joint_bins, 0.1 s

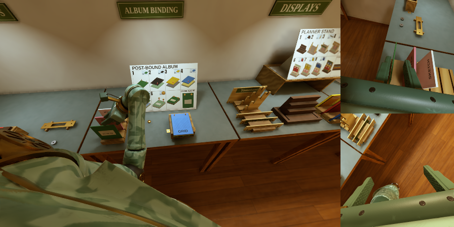R joints 53 120 -22 132 -99 93 11, 305 -433 421, 42 -10 -90, -21 -98 1, 110. L joints 17 -9 15 122 25 164 -19, 271 431 187, -42 69 -60, 86 50 -2, 28. Torso joints 416. Base. Head 26 49. Camera 112 33 591, 59 28 -75, 43 -90 0

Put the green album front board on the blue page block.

128 128 128 128 128 128 128 255 124 131 128 128 132 129 132 65 128 128 128 128 128 128
